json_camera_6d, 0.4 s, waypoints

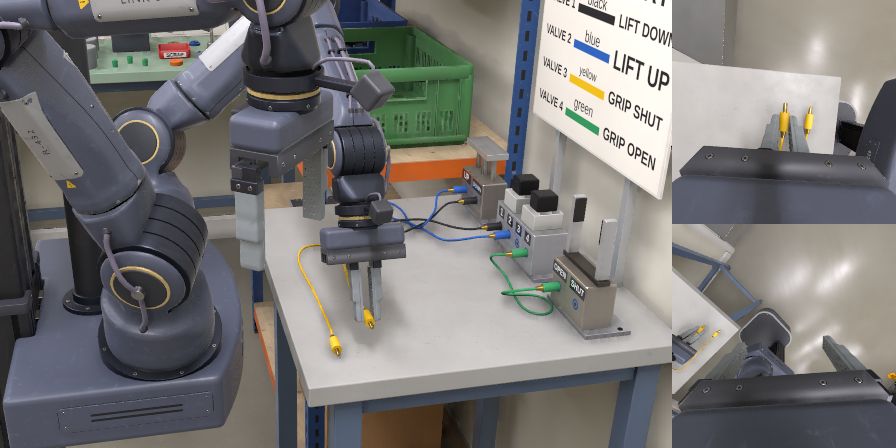R -47 5 799, -1 91 41, -41 37 -83, 110. L 43 123 1212, 7 99 7, -98 9 -20, 13. Base. Camera 663, 1 -91 -41
{"right": {"position": [-0.047, 0.005, 0.799], "rotation": [0.910, 0.182, -0.372, -0.414, 0.369, -0.832], "gripper": 0.110}, "left": {"position": [0.043, 0.123, 1.212], "rotation": [0.208, 0.058, -0.976, -0.976, 0.085, -0.202], "gripper": 0.013}, "base": [0.000, 0.000, 0.000]}

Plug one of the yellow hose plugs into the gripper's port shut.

{"right": {"position": [-0.046, 0.005, 0.800], "rotation": [0.912, 0.177, -0.370, -0.410, 0.371, -0.833], "gripper": 0.110}, "left": {"position": [0.124, 0.092, 1.209], "rotation": [0.597, -0.013, -0.802, -0.774, 0.254, -0.580], "gripper": 0.000}, "base": [0.001, -0.001, 0.000]}
